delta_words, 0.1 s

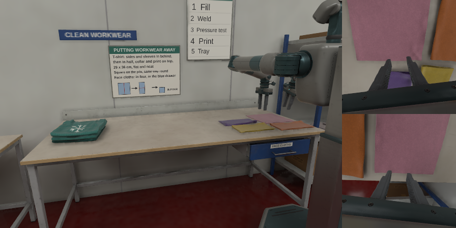R 937 375 1666, -5 97 23, -21 -24 95, 42. L 731 379 1645, 0 100 0, 40 0 -92, 43. Base. Camera 1285, 0 24 97, 100 2 0

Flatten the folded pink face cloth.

R left 12 down 8 away 35 tipnear 8 tipright 2 open 3 L left 3 down 6 away 25 cw 7 B500500500
